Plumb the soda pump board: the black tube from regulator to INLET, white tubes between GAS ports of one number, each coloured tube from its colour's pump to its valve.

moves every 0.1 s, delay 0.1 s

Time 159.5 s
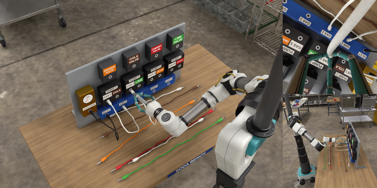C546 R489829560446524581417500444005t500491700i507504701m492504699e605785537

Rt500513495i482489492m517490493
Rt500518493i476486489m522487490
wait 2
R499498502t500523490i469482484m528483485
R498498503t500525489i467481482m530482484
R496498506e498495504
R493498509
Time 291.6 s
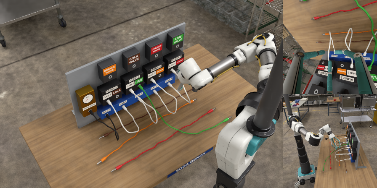C546 R553814569506586550401500512040t500474700i523513700m477513699e636743554

R531529554476531506500
R530535558479532508500
R528540560481533509500
R528546562484533510500
R526550561486532510500
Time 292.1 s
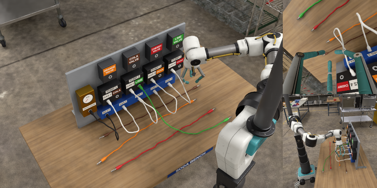C546 R566829589512598517415501552040t500474700i523513700m477513699e645741552

R524554558489529510500
R521555553492525509500
R517553543495520507500
R512548533497514505500
R508538521499509503500
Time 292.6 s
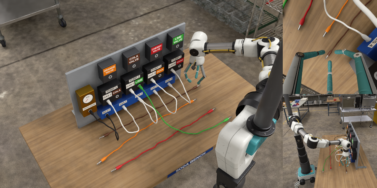C546 R575850609503600500439502579040t500474700i523513700m477513699e641747552

R505529512
R503518504
hold
hold
hold
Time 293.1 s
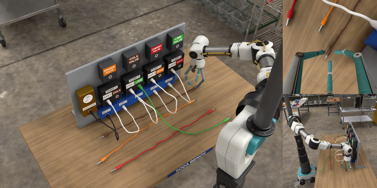C546 R576860613501600499443501582040t500474700i523513700m477513699e636753552

hold
hold
hold
hold
R500497498
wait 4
R499504498t500505500i495497500m504498500
R499510498500501500500
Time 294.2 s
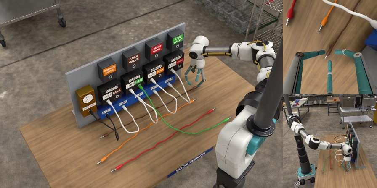C546 R576860613501600500443501582040t500474700i523513700m477513699e636753552

R499515498t500505500m504498500e489507500
R499517499t500502499i497498499e489507499
R499515499t500510497i488493496m512493496
R500513499t500502499i497498499m502499499
R500508498t500507498i492495497m509495497
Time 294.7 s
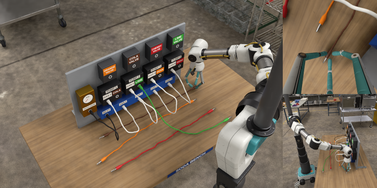C546 R576866613501600499444501583015t500485698i511506697m487507697e634755552

Rt500494502i507504502m495503502
Rm495502503
Rt500494503i508504503m493503503
Rt500499501i503501501m497501501
Ri500500501
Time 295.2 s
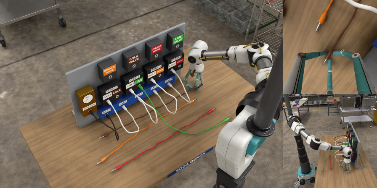C546 R576868613501600499444501583028t500479700i518510700m483510700e633756552

Rt500504499i497499500m503498500
Rt500507499i495498500m505497500
Ri495497500
Rt500499500i495497500m501500500
Rt500499500i495497500
Rt500510497i490494496m512493496
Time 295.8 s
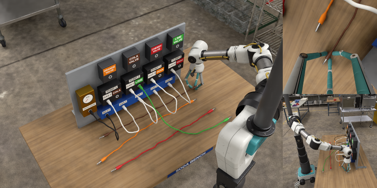C546 R576868613501600500444501583020t500483700i513508700m485509700e633756552

Rt500520493i479488490m523486490
Rt500526489i472482484m529482485
R500497498t500526489i477481486m519483489
R502491496i481481488m516483491
R505482492t500524490i481480488m515483491
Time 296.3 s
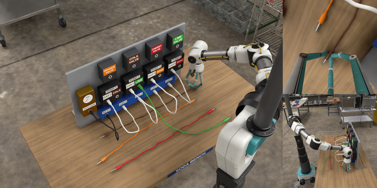C546 R576868613501600499444501583008t500486698i504507697m496507696e633756552

R513473483i482479488
R520467473501499501500
R531464462502498502500i482478489m514482492
R539464453503496502500
R545463449505495503500i483478489
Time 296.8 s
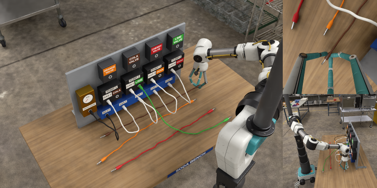C546 R581859607500600501443499582007t500485698i505506697m496506696e645749550

R548461448505493503500
R550457453506492504500t500527490i485479489m513483492
R550453459506492504500
R549447469507491505500i485478489m511483492
R548442479507491505500e556451452
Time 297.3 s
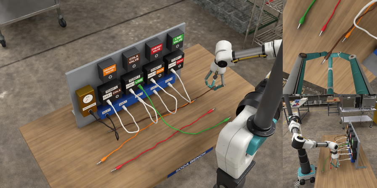C546 R599844589496599509436490577007t500484699i505505697m496505696e673733538

R545437490507490506500
R543434498507490506500i486478489m510484493
R540433505507489507500
R538432510508489507500t500528489i487477490m509484494
R536432514508489507500e528477452
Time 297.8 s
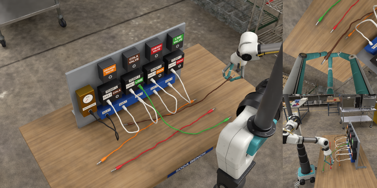C546 R616820585486597518428477566007t500483699i505504697m496504696e692714518

R535431517508489507500m508484495e525486455
R534431519508488508500
R534431520507488508500i488476490m507483495
R534432520507489508500
R533431520506489508500
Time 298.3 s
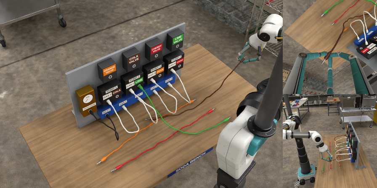C546 R629793592473593526422463551007t500483699i505504697m496504697e702708500

R532431520506490508500i488477490m506483494
R531431520506490507500e504512496
R530430520505490507500t501529488i488478490m505482494
R529430519505491507500
R526429517504492506500
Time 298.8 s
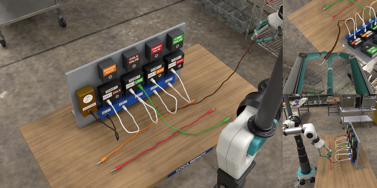C546 R642766601460587529420452537007t500483699i505504697m495504697e705710494

R522430514503493505500t501529488m504482495
R512435508502495504500
R500445500
R482465489501498502500
R464486479501498500500
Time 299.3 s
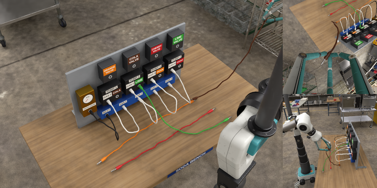C546 R649740606452583529421445527007t500483699i505504697m495503697e703711500

R448506472500497499500
R436519468500495498500
R430528466499493496500
R427533466499491495500
R426536466499490494500
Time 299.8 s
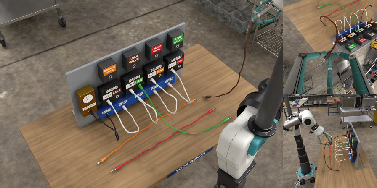C546 R630741597452584527419446523007t500483699i505504697m495503697e703710499

R426537466500489494500t501530488i488479491m503482496e488506525
R427538467500488494500e484507531
R427538467500487493500
R427538467500486493500
R427539467501485492500
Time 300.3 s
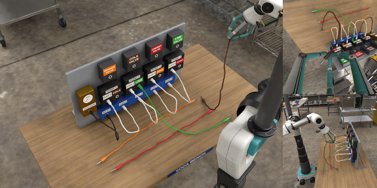C546 R602756585457588519412454511007t500483699i504504697m494503697e698711509

R427540467501485492500
R427540467502485492500
R427540467502485492500
R428540467503484492500
R428539467503484492500
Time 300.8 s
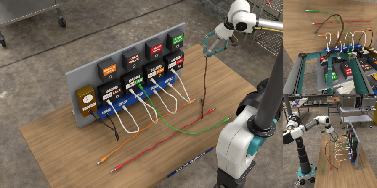C546 R573773573464593512407465492007t500483699i504504697m494503697e683720530

R428540466504484492500
R427540466504485492500e421545539
R427540466505485492500e420545531
R427539467505485493500e416540524
R428539466506485493500
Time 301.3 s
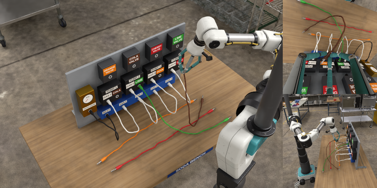C546 R545789561473596509407477471007t500483699i504504697m494503697e654738549

R428540467506486493500
R428540467506486494500
R428541469506487494500t501531487i490479491m505482494
R428541470506488495500
R427541472506488495500
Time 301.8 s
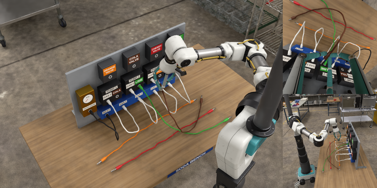C546 R517806550481597511413488452007t500483699i504504697m494503697e619753554

R427541474505489496500
R428541478505490497500
R430540483504491497500
R438536492504493498500
R447530500503495499500
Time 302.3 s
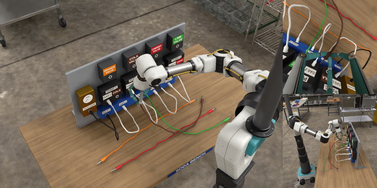C546 R488822542485598515420497440007t500483699i504504697m494503697e588762547

R460522506e466501483
R472515508
R484508506501499501500
hold
R497500501
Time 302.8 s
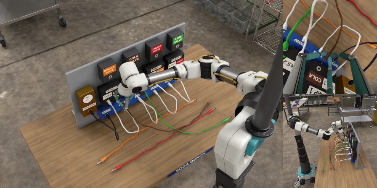C546 R472832545486598516423500436007t500483699i504504697m494503697e574763541

R499499499
hold
hold
hold
R498494501498498498500
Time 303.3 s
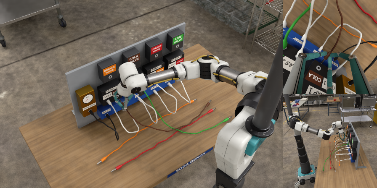C546 R471832545485598517423500436007t500483699i504504697m494503697e574763540

R496489504497496496500
R494489505
R494492505
R495496505499499499500
R496497505
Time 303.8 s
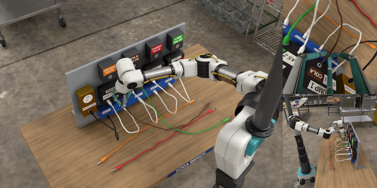C546 R470830547488598513426500433007t500483699i504504697m494503697e571760540

R496498505
R497498503
R498496502502500501500
R499494500503500503500
R500492499504500504500
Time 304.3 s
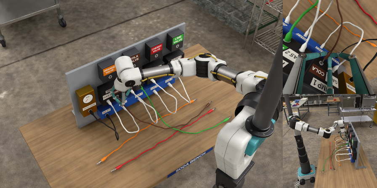C546 R469829549488598514426500433007t500483699i504504697m494503697e569759539

R500492499504500504500
R499493500503500503500t501531487i491479492
hold
hold
hold
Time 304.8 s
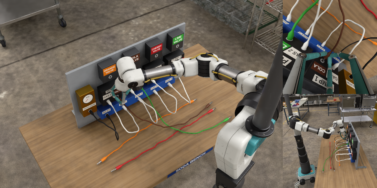C546 R468827549484597517426500433007t500483699i504504697m494503697e572760541

hold
hold
R500499499t501548475i478472484m520475486
R499501500t501553470i472469478m527472481
R498501502t501549473i472467477m527471480
R497501503t501545476
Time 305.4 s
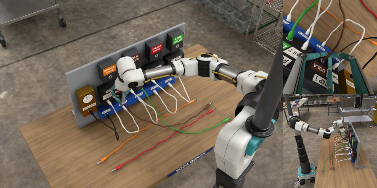C546 R468827550484597517426500433006t500485698i503505696m494504697e572760541

R496499506i473465477
R494499508
R493498510
R493498510m525470481
R495499507
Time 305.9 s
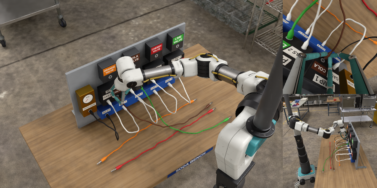C546 R467828551484597517426500433006t500484697i503505696m495504697e570759540

hold
hold
Ri473466478m523470482
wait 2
R499499502t500525490i484485491m513487492
R501499500501500501500t500499500i500500501m500500501
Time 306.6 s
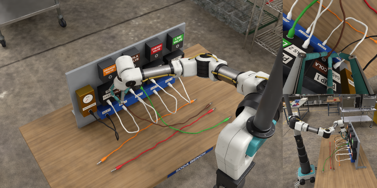C546 R467828552484597517426500433006t500484697i504505697m495504697e570759540

R502500498503500503500i501500500m499500500
R503500496506501506500t500499500
R506502494511502510500
R507502492516503514500
R509503489521504518500
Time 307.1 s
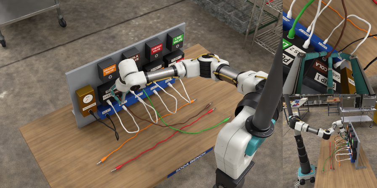C546 R467828552478594525425500434011t500481698i506507697m494505697e574761541

R509504488524504521500
R510505487527504524500t500502499i499497499e530531497
R510506487528504524500m502498499e525532493
R510507487529504525500t500501500m502497499e520533488
R510507487529505524500i500497500m503497499
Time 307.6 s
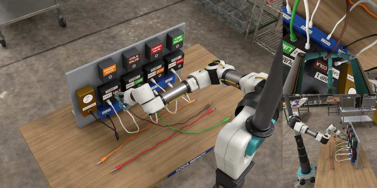C546 R469828551457571556421501438010t500483697i505506697m492506698e585772541

R509507488528504522500i500497500m503496499
R508507490526504520500t500502500i499497500m504496498
R506506492522503517500t500503500m504496498
R504505493518503514500t500504500i499497499
R503503495512502509500
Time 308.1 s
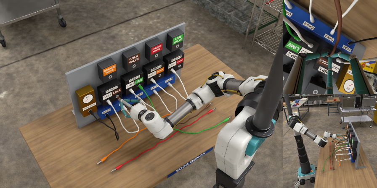C546 R471828549447534577418500443007t500486697i505506697m494504697e588784534

Rm503498499
hold
hold
Ri499497498
Rm502499499
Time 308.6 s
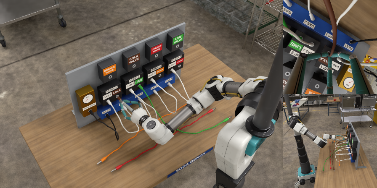C546 R471828548446525580417500444005t500488697i505505697m494503697e587787531

Rt500497502i502498501m499501502
Rt500499502i502499502m500500502
R500499499t500501502m500500502
R499499500t500503501i499498501m502498501
R498499501t500504500i498498500m503498500
Rt500506500i497498501m499501501
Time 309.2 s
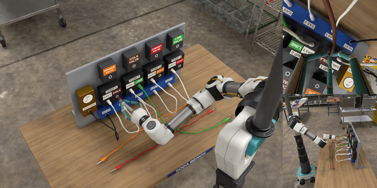C546 R471828548446525580417500444005t500488700i507504699m494503699e587787531

R498499502t500505500i496498500m498501500
Rt500501500i495497500
R498499502i494496499
Rt500503499i497497498m502499499
Rt500510496i490493495m510495496
